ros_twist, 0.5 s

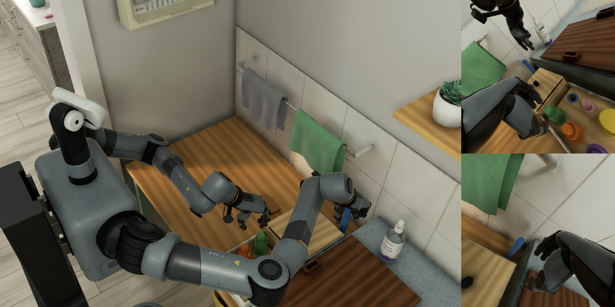R 702 -302 221, -7 2 -100, 99 -11 -7, 47, tips 17 15 124, 26 79 125, 6 79 124, -13 40 66. L 461 -148 187, 0 1 -100, -96 30 0, 37, tips 17 -20 124, 26 -74 124, 6 -74 125, -13 -40 67. Base. Camera -88 -843 1354, 40 59 -70, 83 -56 0

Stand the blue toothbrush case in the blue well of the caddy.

right_twist: {linear: {x: 0.105, y: 0.079, z: -0.034}, angular: {x: 0.17, y: -0.11, z: -0.07}}
right_gripper: {position: 0.047}
right_thumb: {thumb_x: 0.000, thumb_y: 0.000, thumb_z: 0.000}
right_index: {index_x: 0.000, index_y: 0.000, index_z: 0.000}
right_middle: {middle_x: 0.000, middle_y: 0.000, middle_z: 0.000}
right_ring: {ring_x: 0.000, ring_y: 0.000, ring_z: 0.000}
left_twist: {linear: {x: 0.021, y: 0.235, z: 0.011}, angular: {x: -0.05, y: 0.01, z: 0.47}}
left_gripper: {position: 0.037}
left_thumb: {thumb_x: 0.000, thumb_y: 0.000, thumb_z: 0.000}
left_index: {index_x: 0.000, index_y: 0.000, index_z: 0.000}
left_middle: {middle_x: 0.000, middle_y: 0.000, middle_z: 0.000}
left_ring: {ring_x: 0.000, ring_y: 0.000, ring_z: 0.000}
cmd_vel: {linear: {x: 0.000, y: 0.000}, angular: {z: 0.000}}
